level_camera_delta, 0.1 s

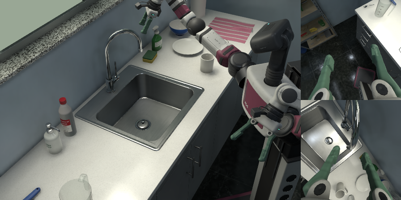R -61 892 1641, -42 90 5, -14 -12 98, 60. L 294 881 794, -54 76 -37, -65 -9 75, 100. Camera 2163, -2 64 76, 100 3 0

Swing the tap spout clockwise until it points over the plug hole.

R499499505501500500500 L500500499500500500500
